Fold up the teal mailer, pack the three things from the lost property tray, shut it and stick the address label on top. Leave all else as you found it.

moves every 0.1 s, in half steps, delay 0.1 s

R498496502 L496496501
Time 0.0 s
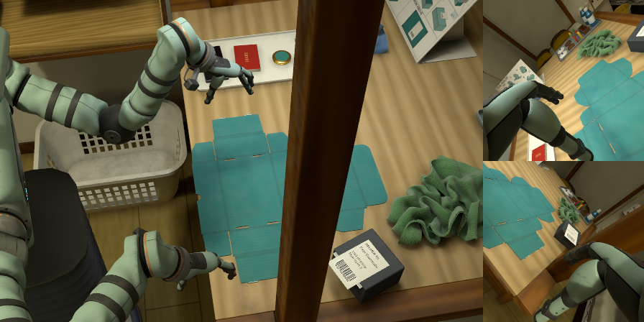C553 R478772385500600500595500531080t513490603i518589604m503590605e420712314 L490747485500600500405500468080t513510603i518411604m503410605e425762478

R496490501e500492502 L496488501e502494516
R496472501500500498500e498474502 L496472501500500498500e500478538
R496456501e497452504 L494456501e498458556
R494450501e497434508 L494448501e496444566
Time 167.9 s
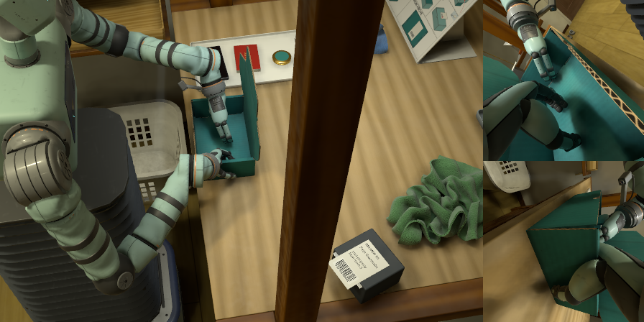C553 R490817484559581504495498600016t508526603i517556605m503555605e428794400 L485818519519598502475503597045t509489604i517432605m504431605e411783574

hold
hold
R505530493
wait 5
R505520495t506519494i500489496m501491497
R505510495497500493500t508529487i500481493m501487495
R505502495t508532484i500479491m501486494
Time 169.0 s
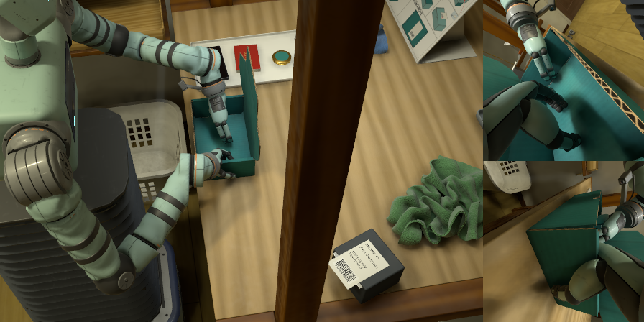C553 R490817484558581504496498600016t509527603i517556605m503555605e428794400 L485818519518598502475503597045t509489604i517432605m504431605e411783574

R505494495499502496500m500485494
R503486496t506531483
R500478500t505530484i498483493m500487495
R500480502t504530483
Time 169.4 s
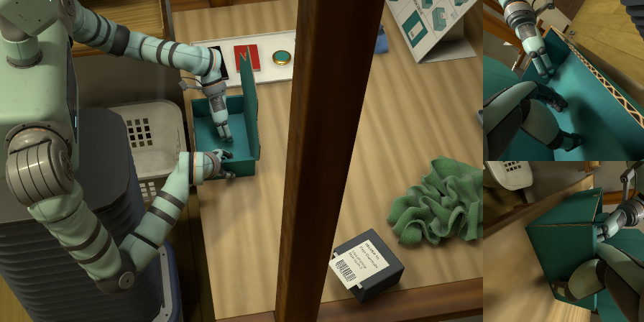C553 R491816483559581501497501600004t512531603i519547602m503549603e428794401 L485818519518598502475503597045t510490604i517432605m504431605e411783575

hold
R496488499502498498500t504532482i498486494m500489495
hold
R498492502
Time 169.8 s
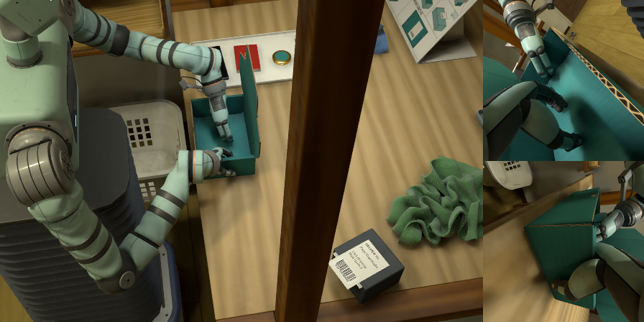C553 R491815483560580501497501600003t513532603i520547603m504549604e428794401 L485817518518598501475504597046t510490604i517433605m504431605e411783575

hold
hold
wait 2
R498504500t501528486i495489495m501490496
R498512500t500525488i496492496m501491496
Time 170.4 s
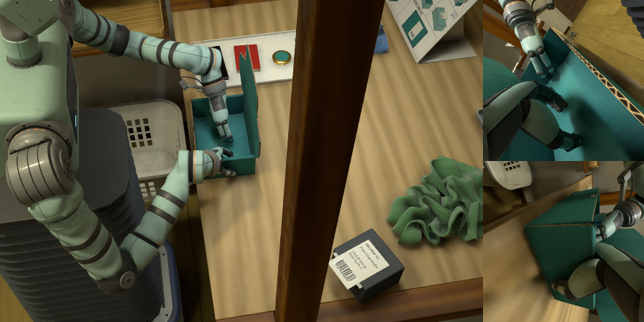C553 R491815483560580502497500600003t513531603i521546603m503548604e428794401 L485817518518598501475504597046t510490604i517433605m504431605e411783575

R498512500t500521491i497494498m501493497
R498510502t499514494i499498499m500495498
R498512502
R498516500t500516493
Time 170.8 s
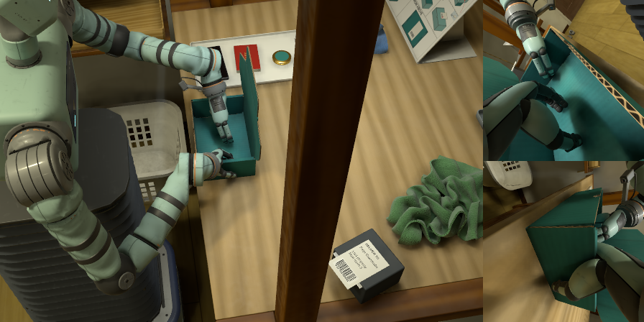C553 R491817483560580502497500600005t510530604i518547603m504548605e428794401 L485818518518598502475502597046t509490604i517432605m504431605e411783574

R500518500t501519492i500497499m501494498
R500522500t505518493i500494498
hold
Rm500494497
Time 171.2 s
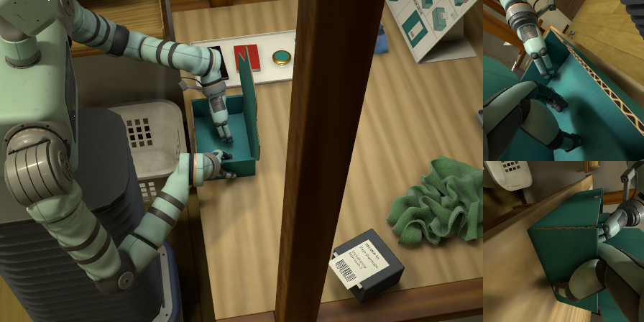C553 R490817483559581502497500600004t509530603i517547603m504548605e428794401 L485818518518598502475502597046t509490604i517432605m504431605e411783574

Ri500495498
hold
Rt506517494
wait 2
R502508498t503509497i500498499m500497499
R504496499501496496500t500501500i500501500m500500501e495500495
R504486499t500499500m500501500
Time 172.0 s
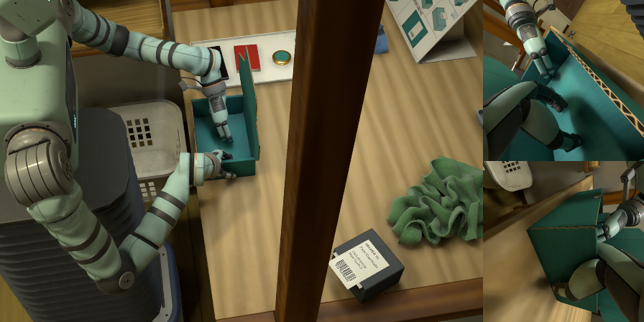C553 R491817483559581502497500600005t510530603i517547603m504548605e428794401 L485818518518598502475502597046t509490604i517432605m504431605e411783574

R503472496503496496500t499498500i500501500m500501499
R494452497503496507500t499498499i500502500m500502499
R484436498500498516500t499497500i500502500m500502500
R478432497499500520500t501491500i500511501m500511500
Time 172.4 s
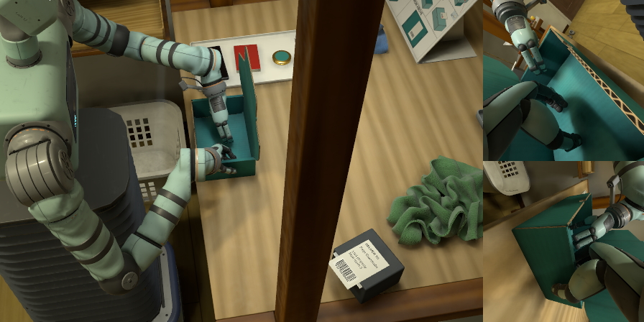C553 R490809483556583505494498600010t509528603i518550604m504551605e430793400 L485818519518598502475502597046t509490604i517432605m504431605e411783574

R481432493501502520500t502486501i500517502m500515500
R499440478509506524500t503484501i500519502m500517500
R516448462516510525500i500512500e519486481
R525452453520514525500i500505500e514486474
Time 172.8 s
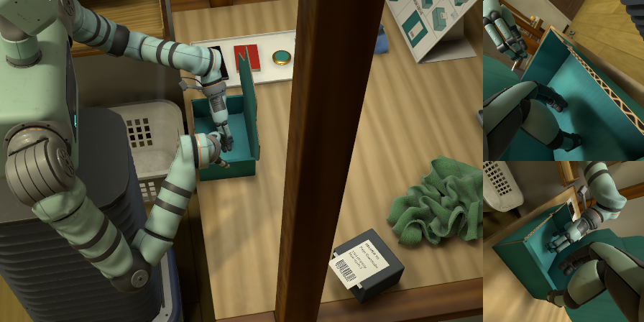C553 R487796480542590507498493600040t511514604i518567606m504566605e437790400 L485818519518598502475502597046t509490604i517432605m504431605e411783574

R526454451520514525500t501497500e515484468
R525456453520514525500e515482466
R525456453520514525500e513480466
R525458457520514525500e511480469
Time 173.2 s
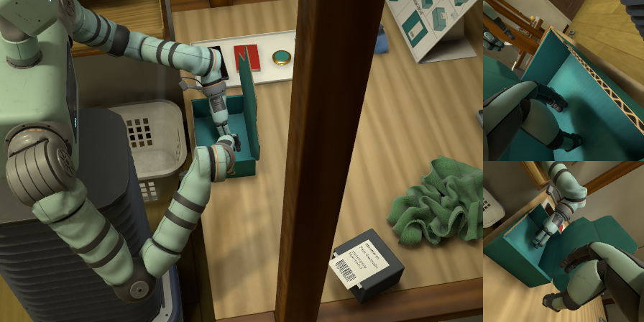C553 R493785468524595520512477596048t512509605i518570605m504570605e441786391 L485818518518598502475502597046t509490604i517432605m504431605e411783575

R526460462522514526500e510482473
R526466465522514526500e509486479
R527470472520514525500e508490487
R527476480520514525500
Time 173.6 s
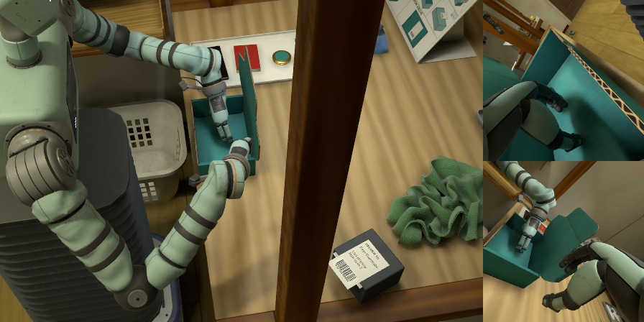C553 R497778461510594532526466590048t512509605i518570605m504570605e442783387 L485818518518598502475502597046t509490604i517432605m504431605e411783575

R526484488520514525500
R527490496520514525500
R528494502521514523500
R529500509521514523500
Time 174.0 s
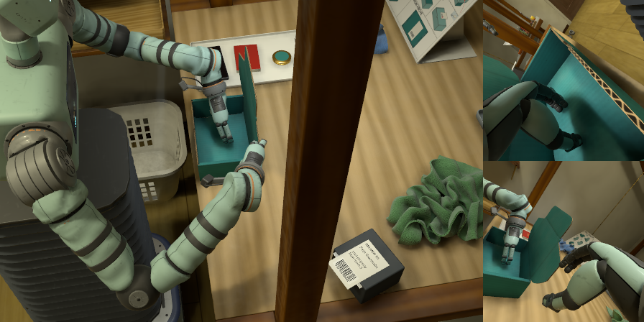C553 R504775460494587548544459579048t512509605i518570605m504570605e444782387 L485818518518598502475502597046t510490604i517432605m504431605e411783575

R528504514520514525500
R529510523520514525500
R528516529521514523500
R527520533521514523500
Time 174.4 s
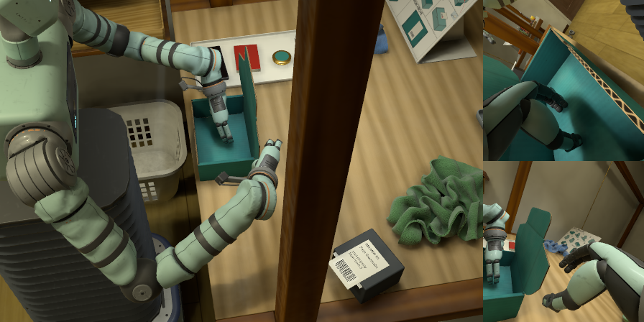C553 R509776463485578561558457569048t512509605i518570605m504570605e445783391 L485818518518598502475502597046t510490604i517432605m504431605e411783575

R527520535521514523500
R527520536521514523500e497514548
R524520538521514523500e494514550
R514516539519514523500
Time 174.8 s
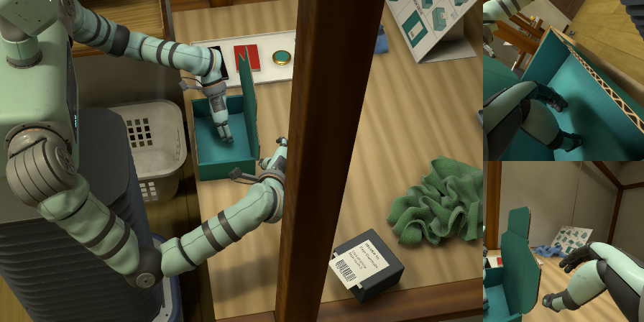C553 R515781472478563574572459556048t512509605i518570605m504570605e445786400 L485818518518598502475502597046t510490604i517432605m504431605e411783575

R499512534517512521500
R473506520510508512500
R450500507
R444498508
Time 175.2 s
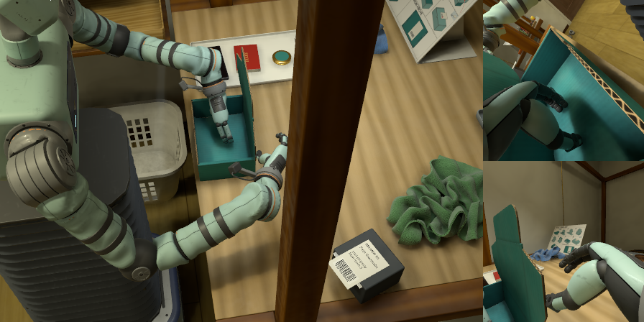C553 R512783477477553582581464546048t512509605i518570605m504570605e440790406 L485818518518598502475502597046t510490604i517432605m504431605e411783575

R445498518
R452498533t502498500
R461498545t504497500e483508503
R473498555t505497500e500500502
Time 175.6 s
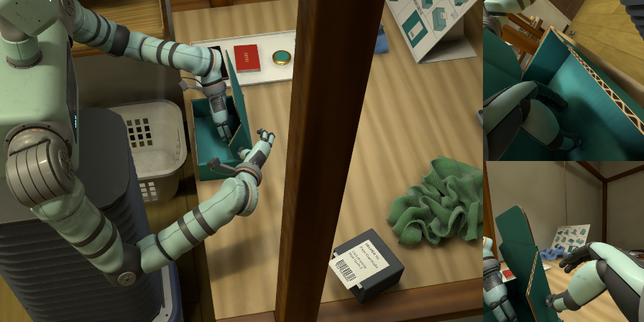C553 R501783483477553582581463546047t509510604i518570605m504570605e431794406 L485818518518598502475502597046t509490604i517433605m504431605e411783575

R486498552t506497500e514494500
R500494516e516492486
R512490476t504499501
R522484461
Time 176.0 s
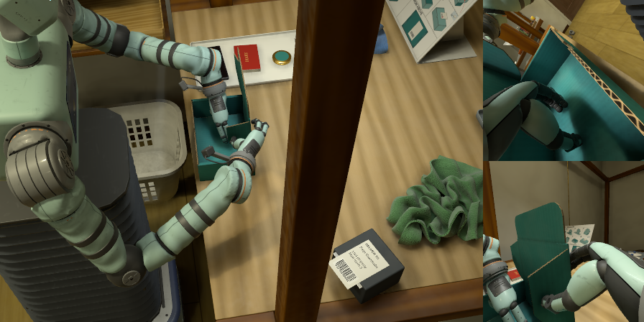C553 R499782488477553582581464546050t513507604i518570605m504570605e433793404 L485818518518598502475502597046t509490604i517432605m504431605e411783574

R530482462t502501501
R534484465t501502500
R533486469t500502500
R521490481t498502500
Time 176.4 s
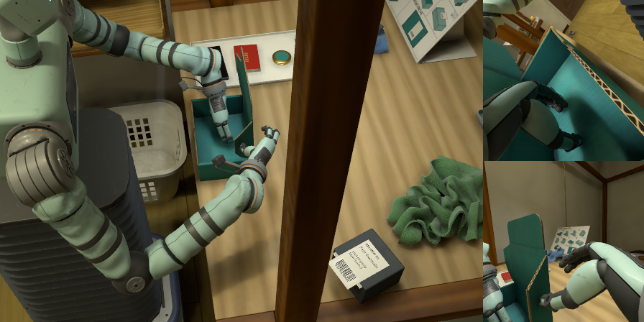C553 R506779479477553582581463546049t515508605i518570605m504570605e438790399 L485818518518598502475502597046t509490604i517432605m504431605e411783575

hold
hold
hold
hold
L497472504
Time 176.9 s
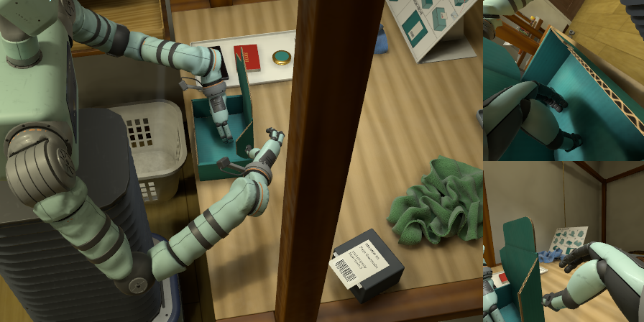C553 R508778478477553582581463546048t513509605i518570605m504570605e440788398 L485818518518598502475502597046t510490604i517432605m504431605e411783575

L497428506498498502500t503505501i501494501m500495501
L496402512498492502500t501514500i500486501m500486501e517466533
L490404525498486502500t501519499i500484500m500481500e509464536
L486426540498478502500t500516498i500487499m500485499
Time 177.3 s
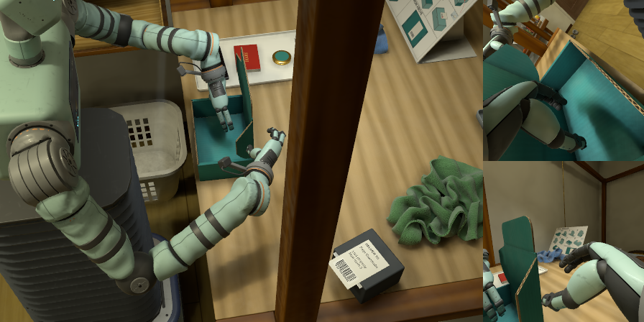C553 R508778478477553582581464546048t513509605i518570605m504570605e439788397 L485800522517599502469503595070t512501605i518419606m504419606e414776582

L484452554495470503500i500492498
L485470560495466503500
L486482563497464504500
L487488561497464504500e454492521
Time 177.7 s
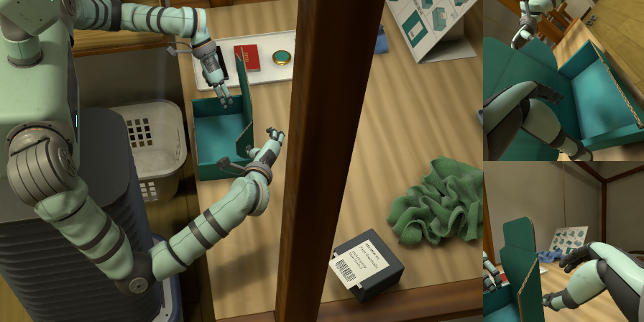C553 R508778478477553582581464546048t513509605i518570605m504570605e439788397 L481793535514599503446505584080t512510603i518411604m504411605e405771590

L485492558497466504500e455496517
L487496561497466504500e457494516
L489498561497464504500
L493500560497464504500
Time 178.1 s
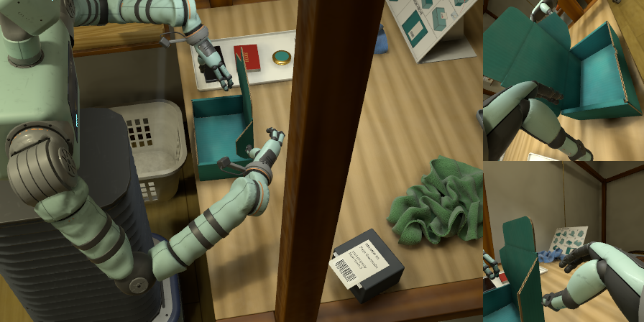C553 R508778478477553582581464546048t513509605i518570605m504570605e439789397 L479792546510599504428505569080t512510603i518411604m504411605e398770593

L499502561497466504500
L504502563497466504500
L511504562498464502500e486500500
L519508564498464502500e495506495
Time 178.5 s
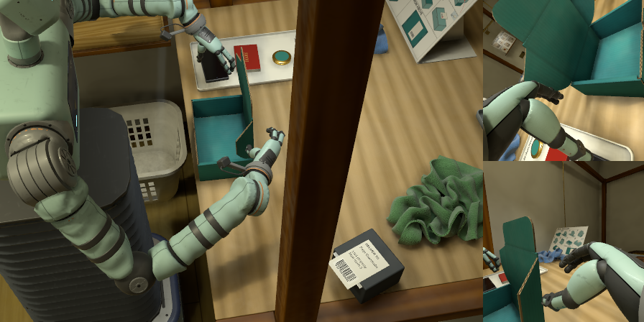C553 R508778478477553582581464546048t513509605i518570605m504570605e439788397 L479793560507600503412504548080t512510603i518411604m504411605e391768595

L524510564497466504500e507506495
L536512566497466504500
L549516566497464504500
L556520567499464504500
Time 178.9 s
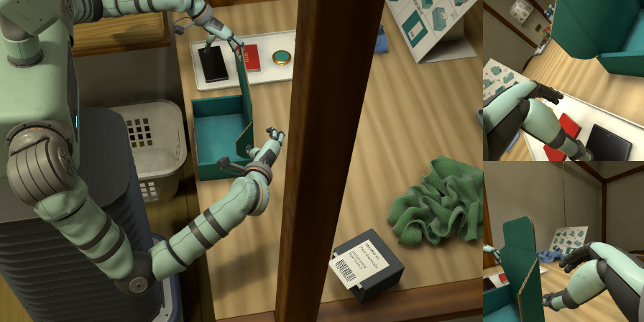C553 R508778478477553582581464546048t513509605i518570605m504570605e439788398 L486796575503600501403503523080t512510603i518411604m504411605e392769594

L563524566500466502500
L561532562500468502500
L554536555500470502500
L532522531500482500500
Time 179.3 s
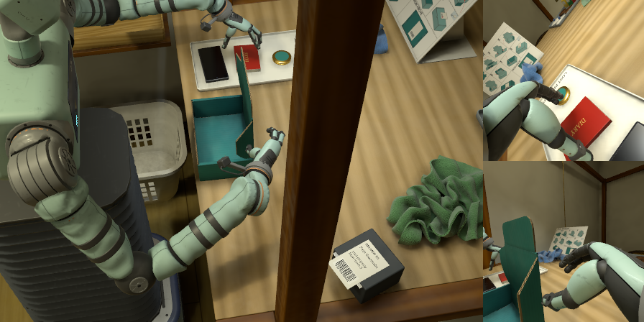C553 R508778478477553582581464546048t513509605i518570605m504570605e439788398 L501804591499600499400499495080t512510603i518411604m504411605e405770591

hold
hold
L498496498
hold
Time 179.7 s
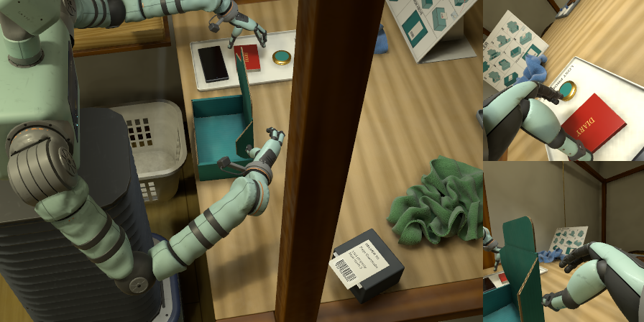C553 R508778478477553582581464546048t513509605i518570605m504570605e439788397 L502805592500600499400500492080t512510603i518411604m504411605e406770590

L500504498
L496536497
L494564499502498500500
L494556501
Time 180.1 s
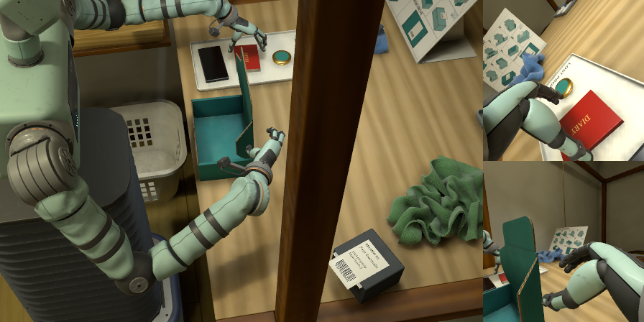C553 R508779478477553582581464546048t513509605i518570605m504570605e439788397 L502811592500600499400500492080t512510603i518411604m504411605e406772589

L496532499
L498510498
hold
L498498498
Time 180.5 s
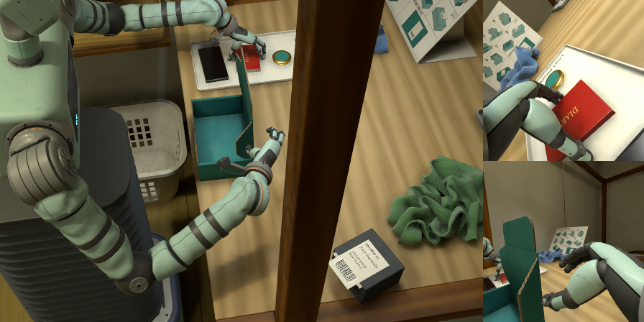C553 R508778478477553582581464546048t513509605i518570605m504570605e439788397 L502818593500600500400500491080t512510603i518411604m504410605e405775587

hold
Lt500493501i500503501m500503500
Lt500491501i500505501m500506500
Lt500491501
Lt500494500i500505500m500506500
Lt500494500i500505500m500506501
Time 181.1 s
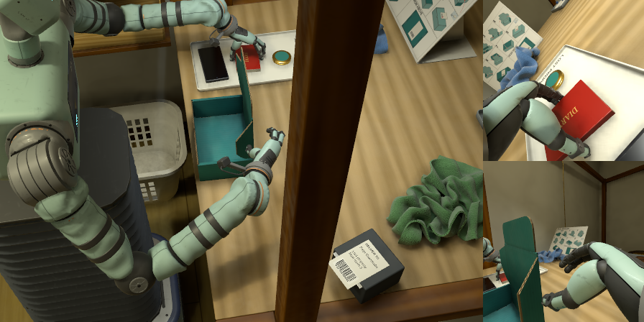C553 R508778478477553582581464546048t513509605i518570605m504570605e439788398 L502818593500600500400500491074t513502604i518416605m504414605e405775587

Lt500494500i500505500m500506501
Lt500499500i500499500m500506500
Li500499500
Lt500491500i500506501m500502500
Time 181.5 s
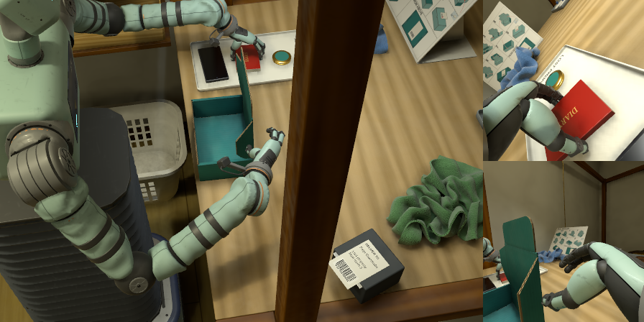C553 R508778478477553582581464546048t513509605i518570605m504570605e439788398 L502818593500600500400500492070t513500604i518417605m504418605e405775587

Lt501479500i500514501m500505501
Lt501469497i500520501m500508501
Lt502468496i499520500m500510500
Li499521500m500511500
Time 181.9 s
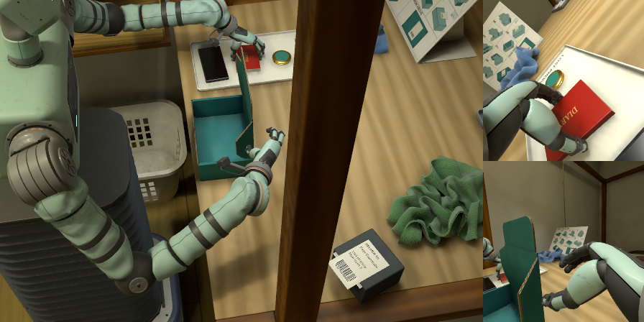C553 R508778478477553582581464546048t513509605i518570605m504570605e439788398 L502818593500600500400500491066t512497604i518419605m504418605e405775587

hold
hold
hold
L495456493500500500500
L486416486e493484517
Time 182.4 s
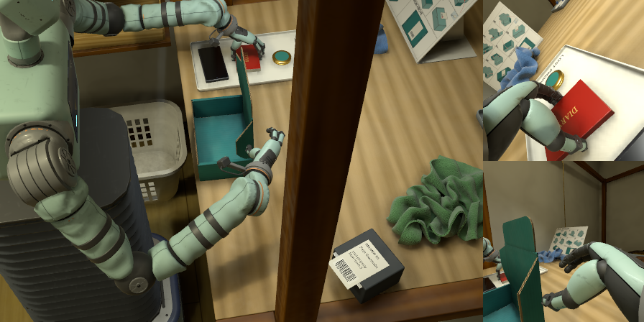C553 R508779478477553582581464546048t513509605i518570605m504570605e439788398 L501817592500600500400500491066t513497604i518419605m503418605e405775587

L467414465
L448432443
L438446430
L435458423
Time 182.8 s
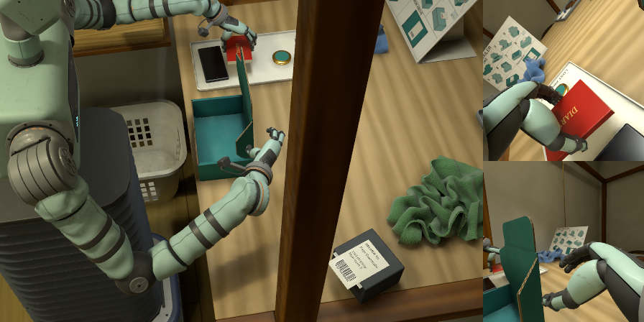C553 R508778478477553582581464546048t513509605i518570605m504570605e439788397 L492800582501600501400501491066t513497604i518419605m503418605e397772591

L438466420500498502500
L447470413
L458474405e504516484
L469478400e522524475
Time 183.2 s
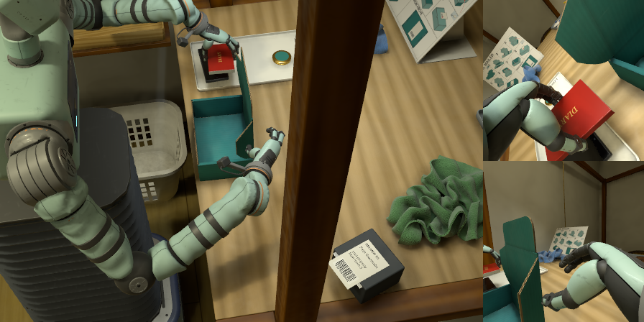C553 R508778478477553582581464546048t513509605i518570605m504570605e439788398 L480794563500600501400501490066t513497604i518419605m503418605e393774590

L484482396498500500500
L498486394
L508490394500498502500
L514494395
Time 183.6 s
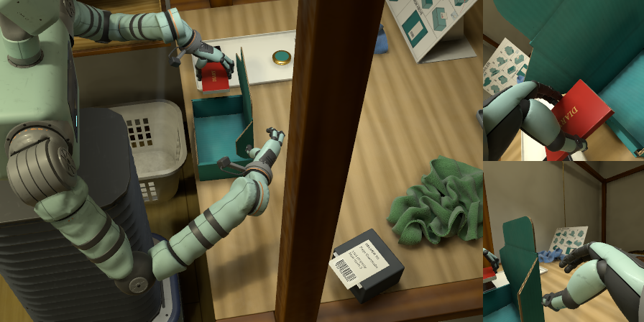C553 R508778478477553582581464546048t513509605i518570605m504570605e439788398 L479792544501600501401501489066t513497604i518419605m503418605e401779584

L518502398
L517514403
L511542427
L505566456498498498500
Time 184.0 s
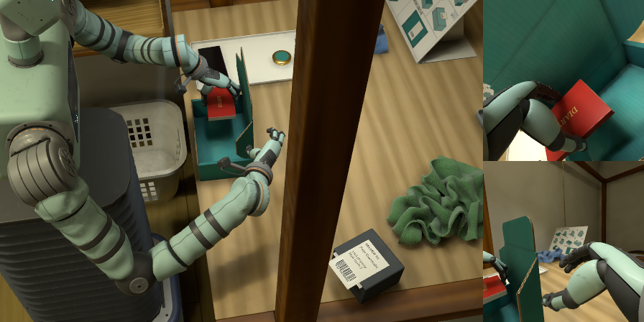C553 R508779478477553582581464546048t513509605i518570605m504570605e439788398 L483797521499600501401499489066t513497604i518419605m503418605e415785567

L501570482
R498496502 L498562498
L497558504
L497554504
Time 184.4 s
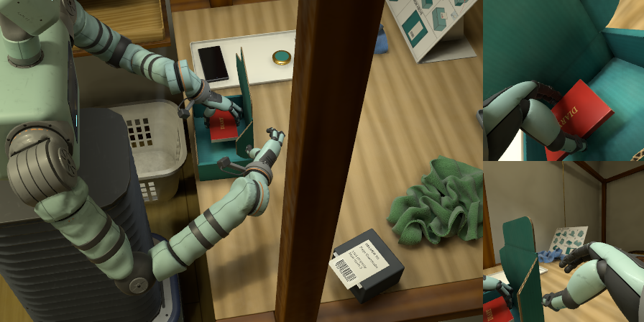C553 R508778478477553582581464546048t513509605i518570605m504570605e439788398 L484811518500600501401500488066t513497604i518419605m503418605e411787568

L498542502
L498524502500502500500e498496510
L496510499t501470496e503496509
hold
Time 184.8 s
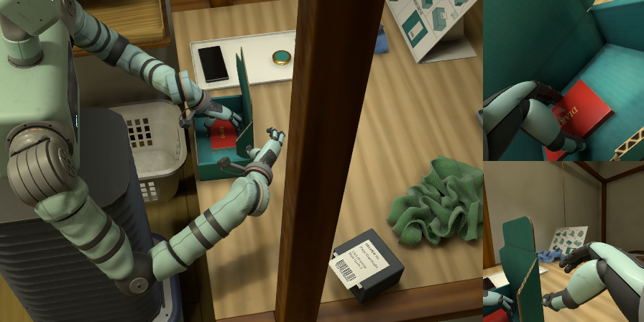C553 R508778478477553582581464546048t513509605i518570605m504570605e439788397 L484818518500600501401500489066t513497604i518419605m503418605e409787569

hold
L498498500500500500500
hold
hold
hold
L498496500
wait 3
Lt501471496i500520500m501510500
L498498500t500486500i500509501m500505500
Lt501500500i500499500m499500500
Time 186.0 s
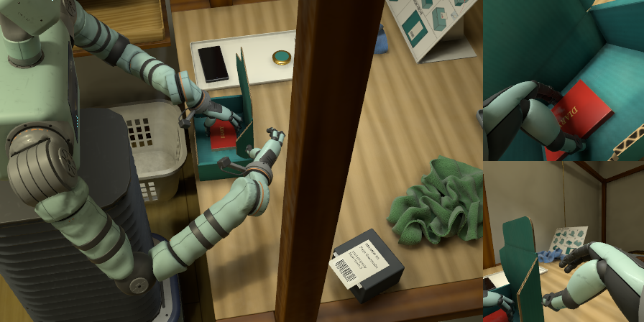C553 R508778478477553582581464546048t513509605i518570605m504570605e439788397 L484818518500600501401501489066t512497604i518419605m503418605e410787569

Lt500501500m500499500
Lt500501500i500498500m500498500
Lt500501500i500498500m500497500
Lt500502500i500497500m500496500
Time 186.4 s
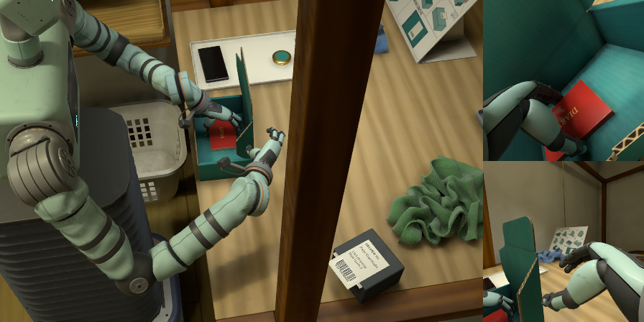C553 R508778478477553582581464546048t513509605i518570605m504570605e439788397 L483818518501600501401501489070t512500604i518417605m503417605e410787569

Lt500511499i500494499m500492500
Lt500508499i500496499m500493500
Lt500505500i500499500m500494500
Li500502501m500499500
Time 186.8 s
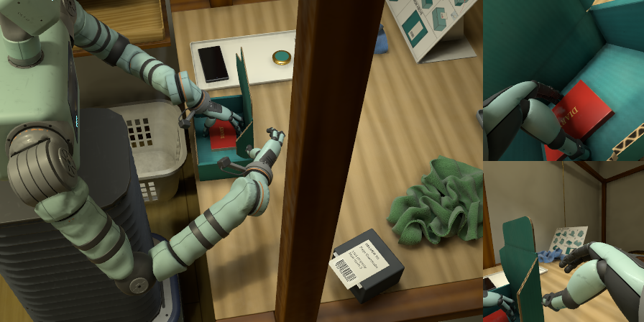C553 R508778478477553582581464546048t513509605i518570605m504570605e439788397 L484818518500600501401501489080t512508604i518412604m503410605e410787569

Lm500502500
Lm500504500
Lm500504500
Lt500499500m500503500
